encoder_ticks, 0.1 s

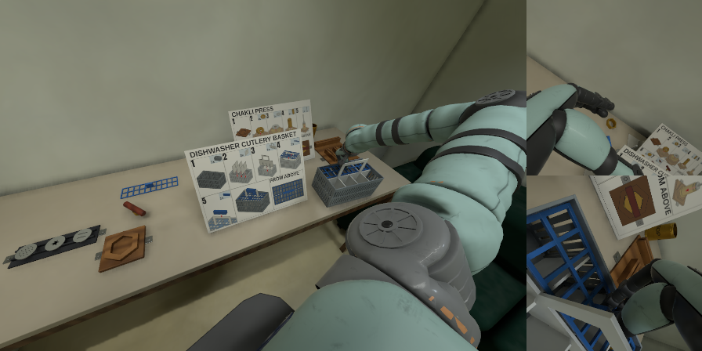R joints 55 111 -92 96 75 -42 46, 304 -681 962, -34 -33 -88, 90 -37 -21, 0, tips 12 31 105, 17 43 106, 2 43 103. L joints 87 78 -45 117 110 -56 138, 457 89 1364, 7 -97 -22, -90 -15 40, 81, tips 13 10 103, 18 -89 104, 3 -89 105. Torso joints 310. Base. Head -38 42. Camera 88 -50 1442, 54 -46 -70, -61 -79 4
2670,3311,996,3137,2904,1570,2570,0,12,31,105,17,43,106,2,43,103,3037,2941,1532,3381,3301,1413,3616,81,13,10,103,18,-89,104,3,-89,105,310,0,0,2048,1616,2526

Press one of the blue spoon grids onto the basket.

2662,3292,989,3121,2899,1582,2573,0,19,71,80,14,16,89,4,34,98,3040,2935,1529,3378,3298,1410,3619,81,13,10,103,18,-89,104,3,-89,105,309,0,0,2048,1616,2526
